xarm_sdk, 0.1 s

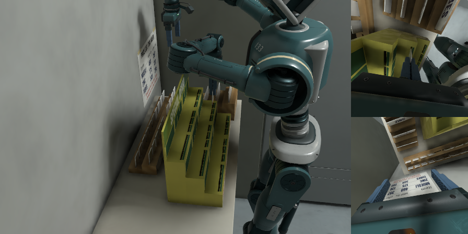R 499 -261 347, -1 0 -100, 0 100 0, 110. L 301 -116 186, 0 11 -99, -100 -10 -1, 2. Base. Camera 68 1135 922, 25 -79 -56, -96 -27 -6
right.set_servo_cartesian([499.0, -261.4, 347.1, 179.8, -0.4, -180.0])
right.set_gripper_position(850)
left.set_servo_cartesian([301.1, -116.0, 186.1, -179.7, 6.0, -84.5])
left.set_gripper_position(13)
base.move(0.0, 0.0, 0.0)

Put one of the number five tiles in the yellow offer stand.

right.set_servo_cartesian([499.1, -261.2, 347.2, 179.8, -0.4, -180.0])
left.set_servo_cartesian([300.3, -116.1, 180.0, -179.9, 6.6, -84.8])
left.set_gripper_position(3)
base.move(-0.2, -0.2, 0.0)
